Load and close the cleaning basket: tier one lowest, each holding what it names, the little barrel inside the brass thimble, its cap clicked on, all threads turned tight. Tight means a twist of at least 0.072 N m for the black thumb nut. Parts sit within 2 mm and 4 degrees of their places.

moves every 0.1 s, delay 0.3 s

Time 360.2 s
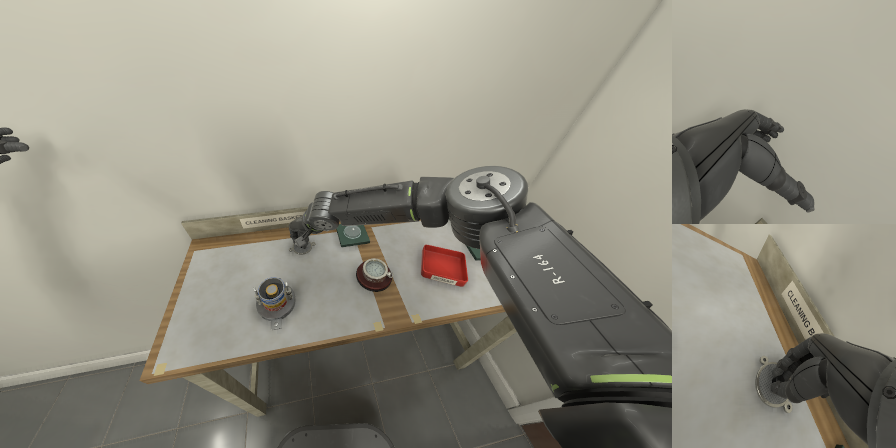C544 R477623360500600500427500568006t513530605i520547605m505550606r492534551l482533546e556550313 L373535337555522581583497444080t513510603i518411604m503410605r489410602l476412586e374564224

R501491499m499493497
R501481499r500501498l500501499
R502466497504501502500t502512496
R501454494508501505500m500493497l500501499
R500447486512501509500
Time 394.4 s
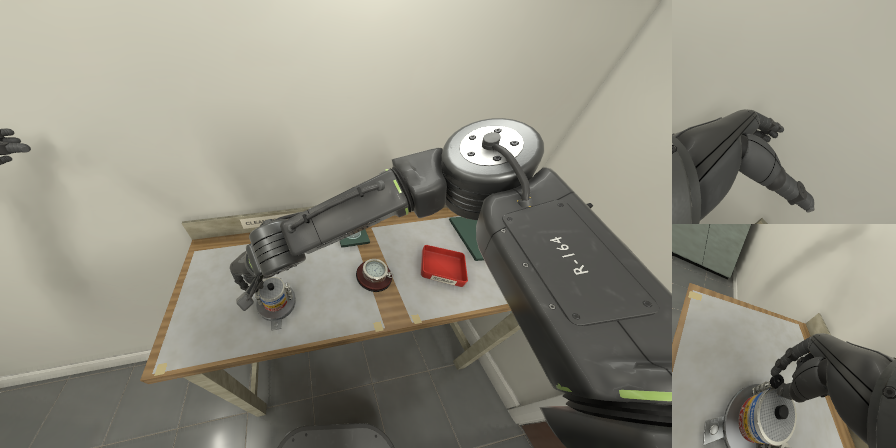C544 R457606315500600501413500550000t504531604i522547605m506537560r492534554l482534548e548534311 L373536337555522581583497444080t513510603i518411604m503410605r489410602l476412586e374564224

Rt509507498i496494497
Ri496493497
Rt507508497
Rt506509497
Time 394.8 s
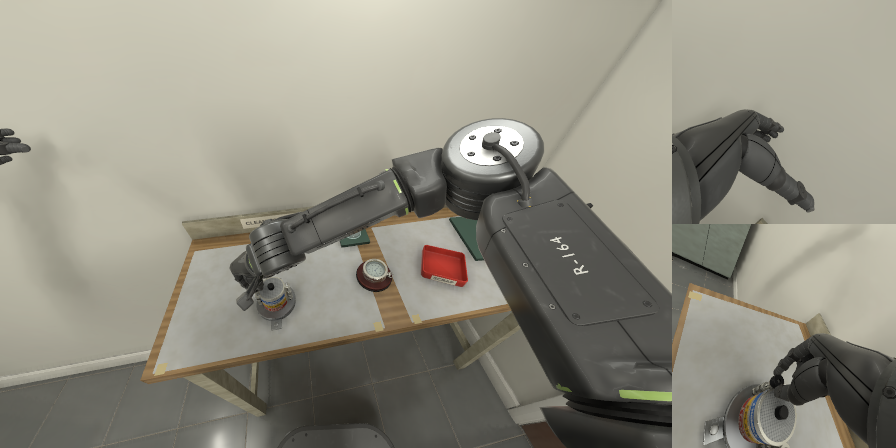C544 R457606315500600500413500550002t507528604i518550605m506537560r492534554l482534548e548534311 L373536337555522581583497444080t513510603i518411604m503410605r489410602l476412586e374564224

Rt503498499i499502500
Rt501495500i499505500
Rt500495500i501504500
Rt495498500i505502500
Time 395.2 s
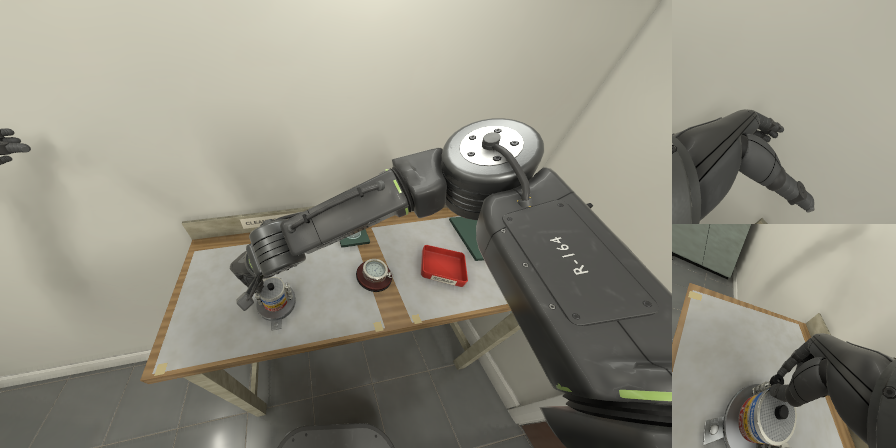C544 R457606315500600501413500550005t513527605i513552605m506537560r492534554l482534548e548534311 L373536337555522581583497444080t513510603i518411604m503410605r489410602l476412586e374564224

Rt490502500i510498500
Rt487505500i511495500
Rt491507500i508494500
Rt498507499i502493499
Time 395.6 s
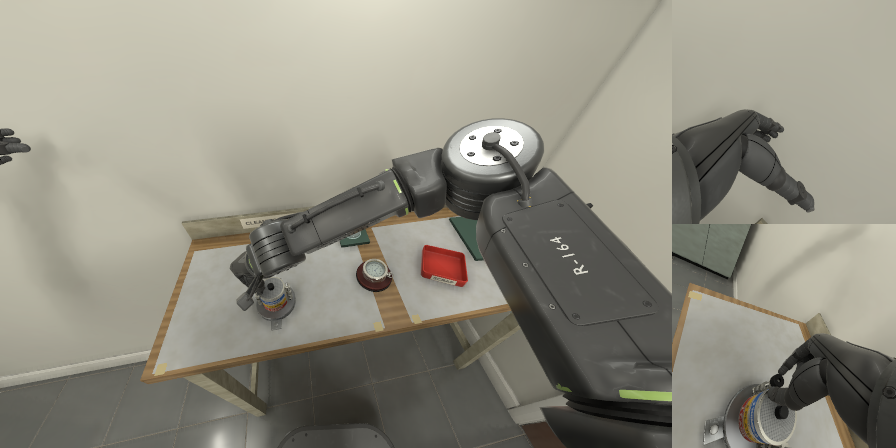C544 R457606315500600501413500550011t513523604i514556605m506537560r492534554l482534548e548534311 L373536337555522581583497444080t513510603i518411604m503410605r489410602l476412586e374564224

Rt505509499i497491498
Rt508509499i495490498
Rt508505500i496494499
Ri496495498
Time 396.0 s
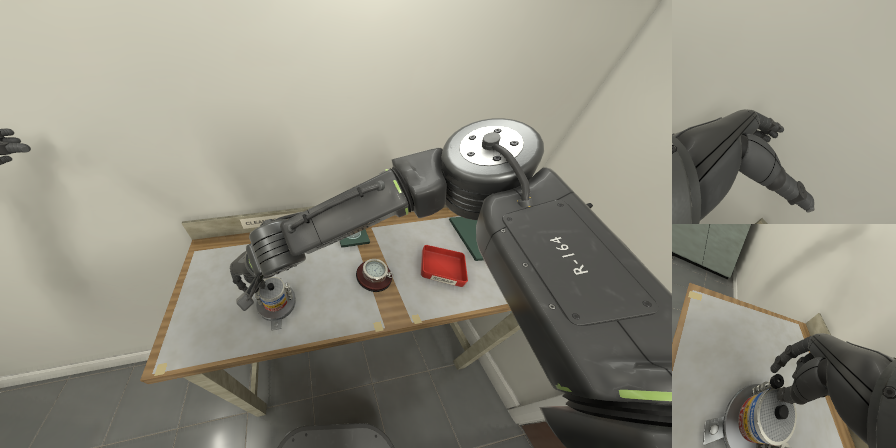C544 R457606315500600501413500550002t501529604i525550605m506537560r492534554l482534548e548534311 L373536337555522581583497444080t513510603i518411604m503410605r489410602l476412586e374564224

Rt508504499i496495498
Rt508505498i495495497
Rt508506498
Rt508506498i495494497
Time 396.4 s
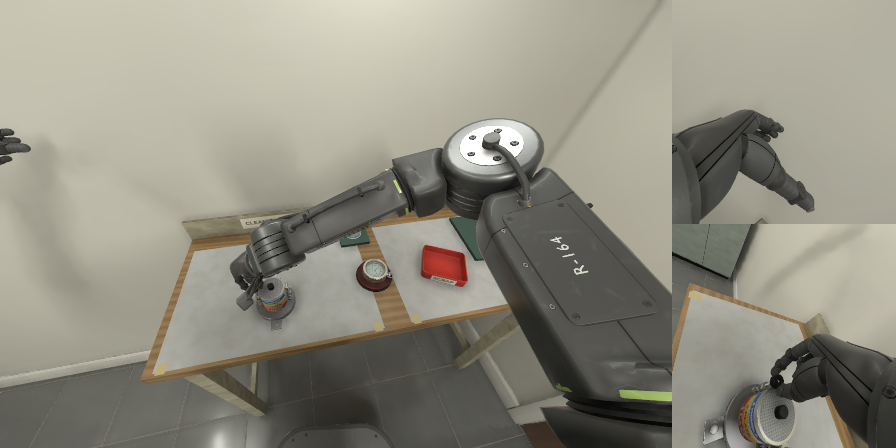C544 R457606315500600501413500550000t504531605i522547606m506537560r492534554l482534548e548533311 L373536337555522581583497444080t513510603i518411604m503410605r489410602l476412586e374564224

Rt508507497i496493497
Rt508508497i496493497
hold
Rt503499500i499501500
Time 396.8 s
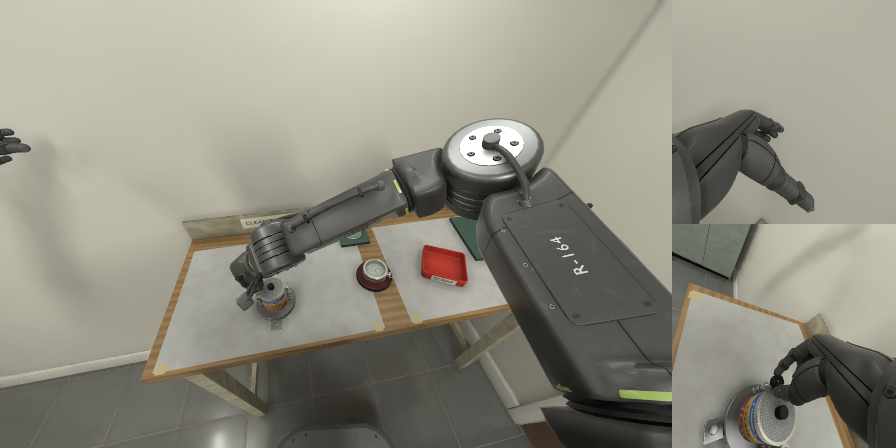C544 R457606315500600501413500550003t508528605i518550605m506537560r492534554l482534548e548534311 L373536337555522581583497444080t513510603i518411604m503410605r489410602l476412586e374564224

Rt501496500i499504500
Rt501495500i500505500
Rt497497500i503503500
Rt491500500i508500500
